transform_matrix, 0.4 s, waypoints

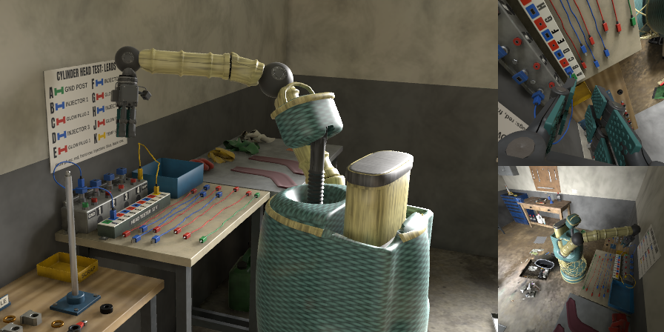R 716 39 1122, -13 24 -96, -83 51 24, 25. Base. Camera -654 1433 1561, 52 -81 -27, -84 -55 2
matrix: -0.548 -0.826 -0.132 0.716 -0.827 0.511 0.235 0.039 -0.127 0.239 -0.963 1.122; gripper: 0.025
base: 0.000 0.000 0.000

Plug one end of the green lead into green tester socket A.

matrix: -0.839 -0.510 -0.187 0.653 -0.543 0.784 0.300 0.026 -0.006 0.354 -0.935 1.109
